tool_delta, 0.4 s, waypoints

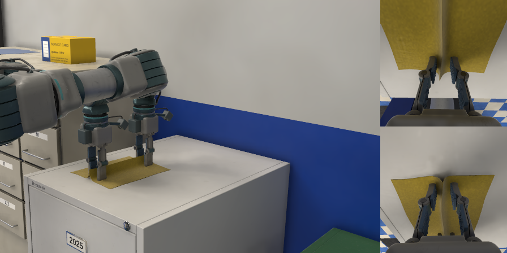R -125 426 1323, 0 100 0, 74 0 -67, 25. L -238 427 1196, 0 100 1, 74 0 -67, 24. Base. Camera 443, 1 24 97, 100 -3 0

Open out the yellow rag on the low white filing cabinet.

R500496503500500500483 L500496502501500499486 B500500500
